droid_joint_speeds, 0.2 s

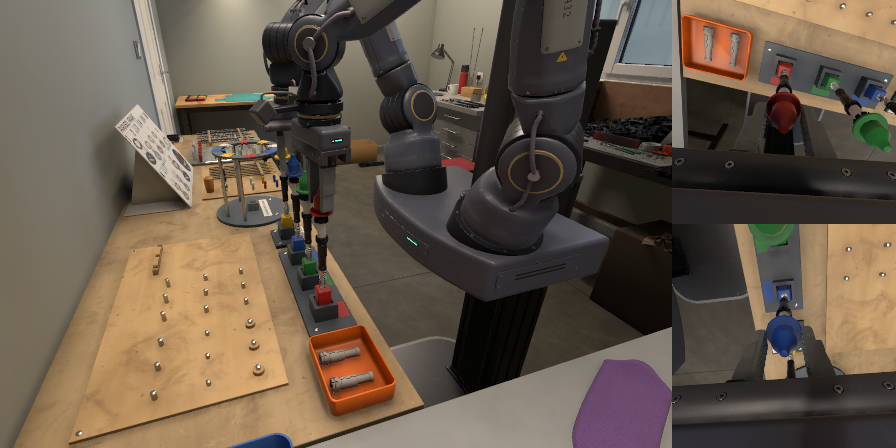R joints -8 21 20 113 -29 61 -44, 375 -105 1003, 0 0 -100, 100 -3 0, 34. L joints -46 23 -25 112 -11 56 38, 378 95 1003, 0 0 -100, 15 -99 0, 34. Torso joints 526. Base. Camera 531 612 1230, -29 -84 -45, -94 33 0

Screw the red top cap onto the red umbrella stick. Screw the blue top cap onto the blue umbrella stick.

[0.28, 0.05, 0.34, -0.01, -0.12, 0.06, -1.90, 0.69, -0.31, 0.08, -0.40, 0.00, 0.20, -0.03, 1.82, 0.69, 0.000, 0.000, 0.000, 0.00]
